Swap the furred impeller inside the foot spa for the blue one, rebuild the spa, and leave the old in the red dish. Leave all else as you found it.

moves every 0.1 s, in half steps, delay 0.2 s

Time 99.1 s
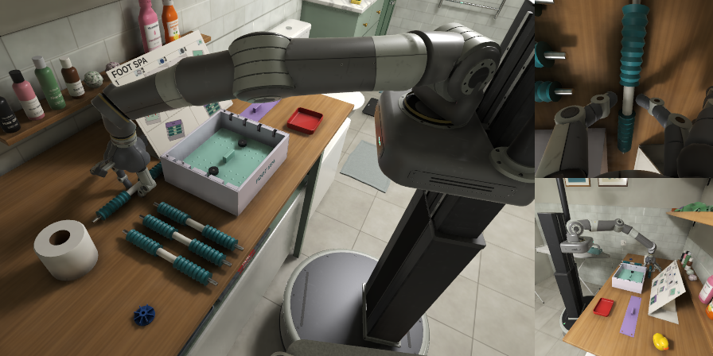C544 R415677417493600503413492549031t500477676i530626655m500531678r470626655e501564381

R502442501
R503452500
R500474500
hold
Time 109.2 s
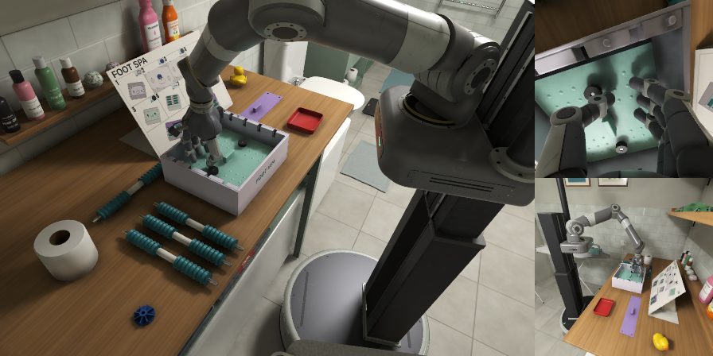C544 R461665441497600504435495575037t500472675i530517678m500532678r470530678e509535375

R498502469t500483503
R506504468e509502474
R516504472
R524502480t500493500
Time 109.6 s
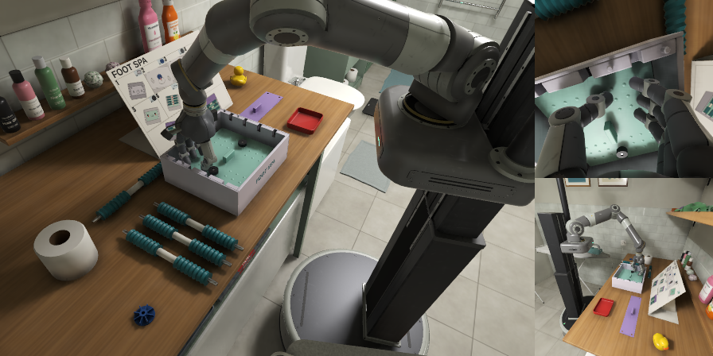C544 R458665435496600504435495576042t500467677i530517678m500532678r470530678e510535371

R527500487t500506498
R525500493t500513497
R524500498
R522500506t500508499
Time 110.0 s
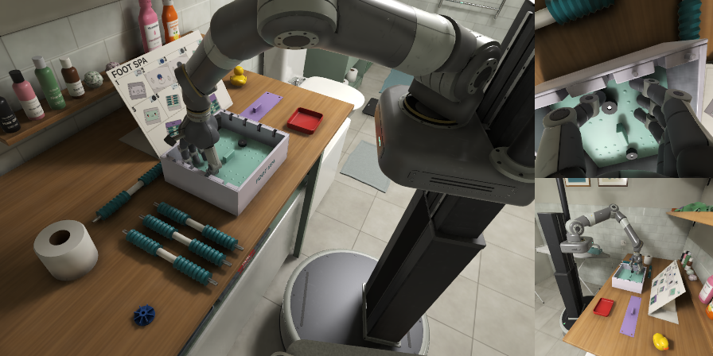C544 R462665431497600504435495576051t500458678i530517678m500532678r470530678e512534368

R522498514t500510499
R520498520t500512499
R515500523t500513498
R510500527t500514497
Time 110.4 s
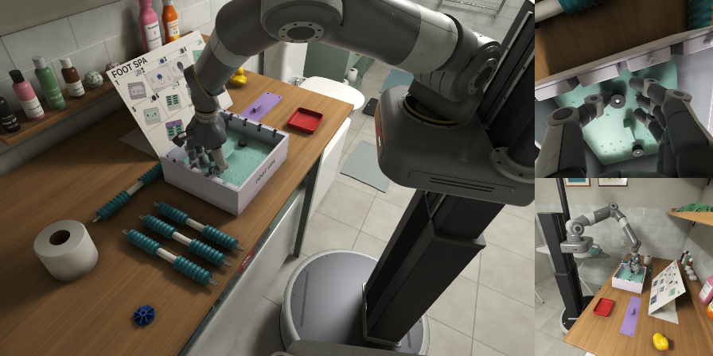C544 R467665432497600504435495576043t500466676i530517678m500532678r470530678e513531369

R504500532t500514496
R494500532t500514496
R486500529t500511495e491512513
R477500521t500505497
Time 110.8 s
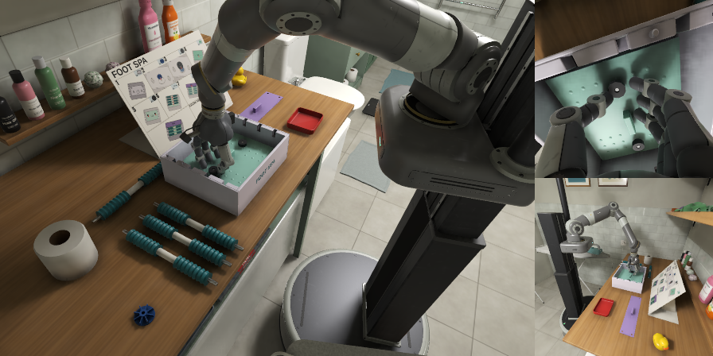C544 R471665436497600504434495575038t500471676i530517678m500532678r470530678e512530372

R475500514t500494500
R474498508t500490503
R476500502t500490503
R476500495
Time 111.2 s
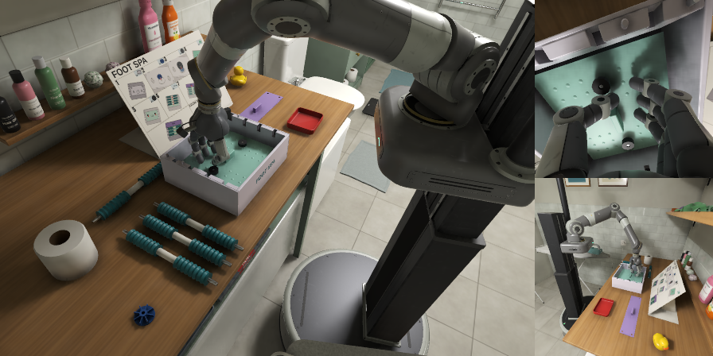C544 R467665441497600504435495575029t500479672i530517678m500532678r470530678e510533375

R478500486t500491503
R481500481t500489504
R484500478t500487503
R490504473t500486503
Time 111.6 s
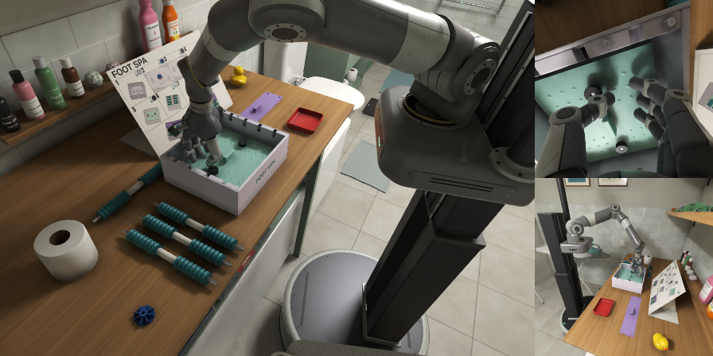C544 R461665441497600504435495576037t500472675i530517678m500532678r470530678e509535375

R498504469t500486502
R506504468t500486502
R516502472
R525502479t500491500
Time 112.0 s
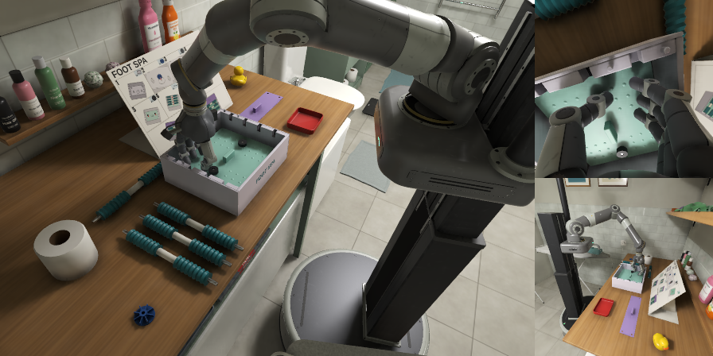C544 R458664436497600504435495575040t500469676i530517678m500532678r470530678e510535372

R527500487t500501499e511492481
R525500493t500512497
R524500498t500511498
R530500500t500508499
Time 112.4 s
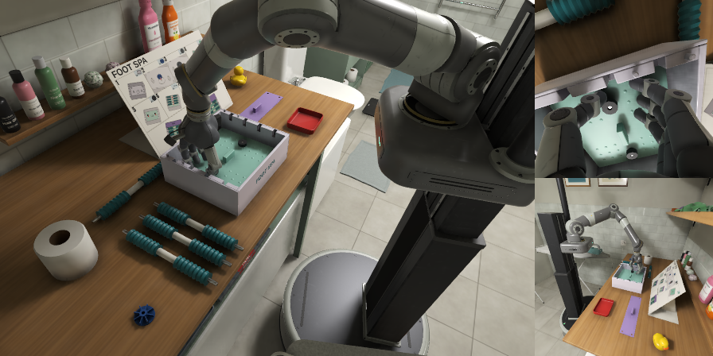C544 R462665431497600504435495576050t500459677i530517678m500532678r470530678e512534368

R532500501t500508499
R522500501t500509500
Rt500505500
Rt500499500
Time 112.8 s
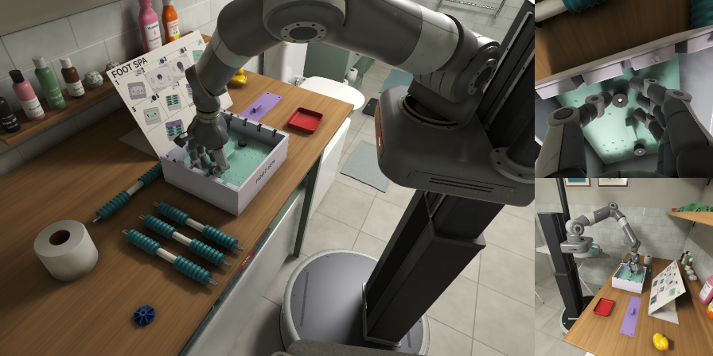C544 R468665431496600504435495576040t500469676i530517678m500532678r470530678e514531367

Rt500495500
R500500503t500492500
R502500514t500495500
R504500525t500499500
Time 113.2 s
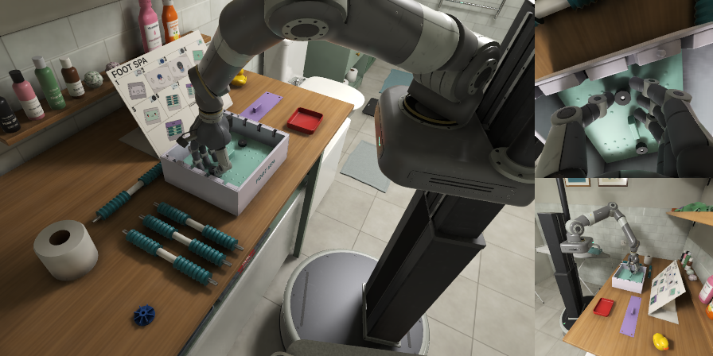C544 R469665431497600504435495576037t500471676i530517678m500532678r470530678e514530367

R503500530t500502500
R502500528t500503500
R494498528t500507500
R488500526t500510499
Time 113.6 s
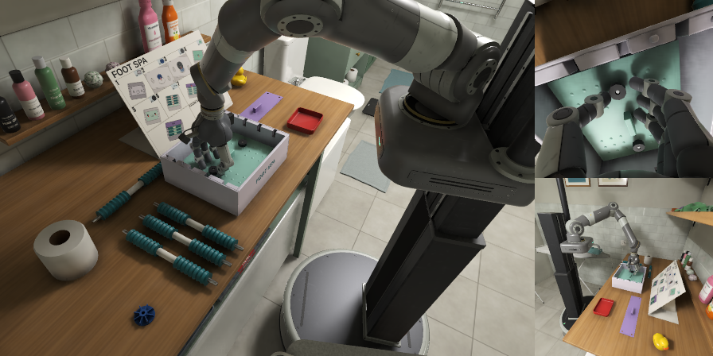C544 R470665436497600504435495575043t500466676i530517678m500532678r470530678e512530372

R482500521t500512498
R475500514t500513497
R471500506
R474500498t500502499e495514496
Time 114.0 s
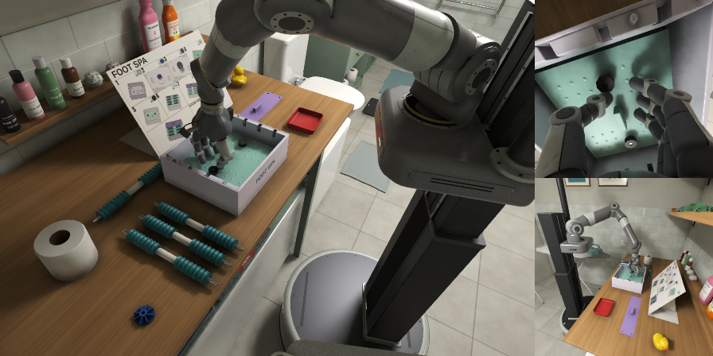C544 R468665441497600504434495575038t500471676i530517678m500532678r470530678e511531375

R478500494t500494501e497516490
R478500489t500491502
R481500486
R483500480t500490502
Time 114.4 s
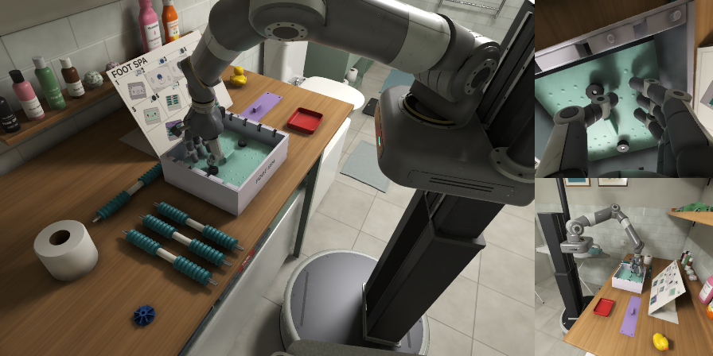C544 R463665441497600504435495575031t500478674i530517678m500532678r470530678e509535375

R490500476t500487502
R497500473t500484502
R506502472t500484502
R514502473t500484502
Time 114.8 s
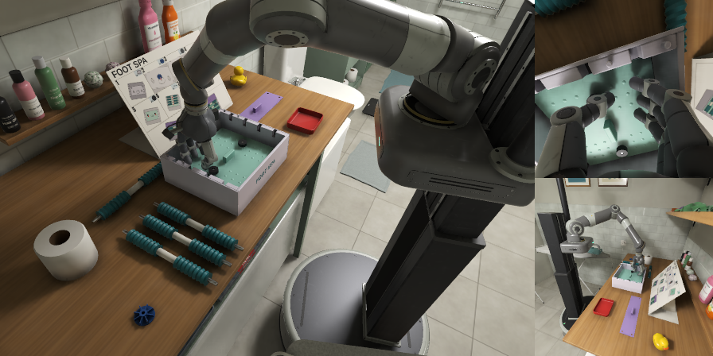C544 R458664437497600504435495575038t500471675i530517678m500532678r470530678e510536372

R523502479t500488502
R527500487t500498501
R525500493t500508500
R524500500t500511499
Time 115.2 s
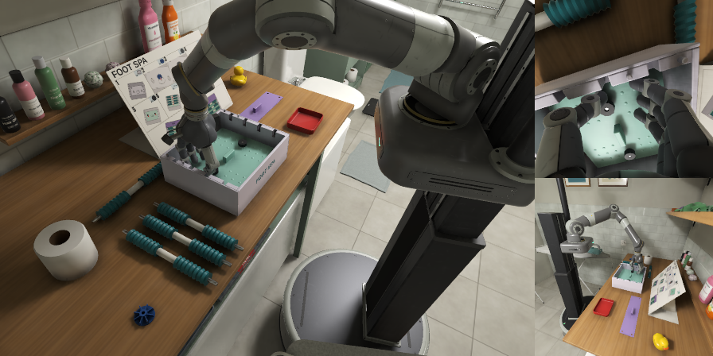C544 R461665432497600504435495576051t500458677i530517678m500532678r470530678e512534369

R524500508t500510498
R521498513t500508498
R517498517t500512497
R515500521t500515496e497500508
